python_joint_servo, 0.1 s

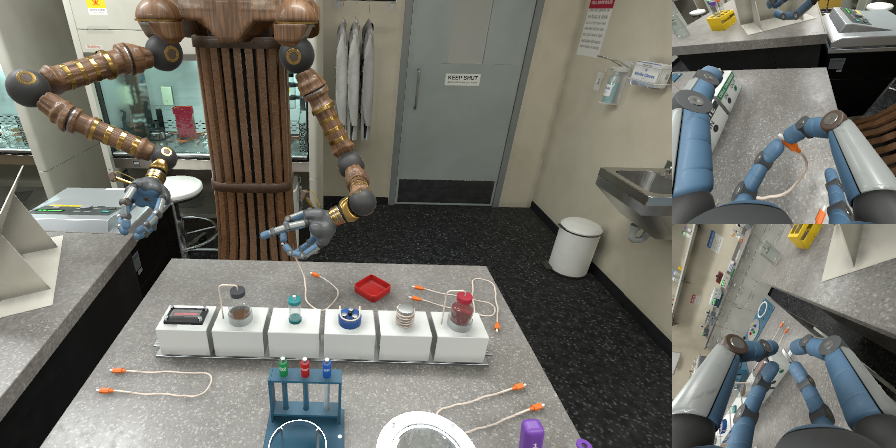R joints 44 85 -137 132 -8 -89 -46, 638 -197 240, 88 -7 -47, -44 24 -87, 30, tips 0 -25 179, 25 0 179, 0 25 179, -24 0 179. L joints 83 27 -79 95 88 -90 51, 587 229 166, 9 -87 -49, -73 -39 56, 6, tips 0 13 162, 116 0 177, 0 -13 162, -116 0 177. Torso joints 489. Base. Camera 1661 394 812, -88 0 -47, -1 100 2
right.servo_j([0.765, 1.477, -2.392, 2.299, -0.143, -1.551, -0.796])
right.gripper.move(0.030)
right.move_thumb(0.000, -0.025, 0.179)
right.move_index(0.025, 0.000, 0.179)
right.move_middle(0.000, 0.025, 0.179)
right.move_ring(-0.024, 0.000, 0.179)
left.servo_j([1.457, 0.480, -1.381, 1.660, 1.531, -1.572, 0.883])
left.gripper.move(0.006)
left.move_thumb(0.000, 0.013, 0.162)
left.move_index(0.116, 0.000, 0.177)
left.move_middle(0.000, -0.013, 0.162)
left.move_ring(-0.116, 0.000, 0.177)
torso.move(0.489)
base.move(0.000, 0.000, 0.000)

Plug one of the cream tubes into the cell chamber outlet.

right.servo_j([0.763, 1.475, -2.392, 2.300, -0.143, -1.556, -0.797])
right.move_thumb(0.000, -0.024, 0.178)
left.servo_j([1.446, 0.473, -1.366, 1.622, 1.601, -1.565, 0.982])
left.gripper.move(0.000)
left.move_thumb(0.000, 0.005, 0.156)
left.move_middle(0.000, -0.001, 0.153)
left.move_ring(-0.115, 0.000, 0.177)
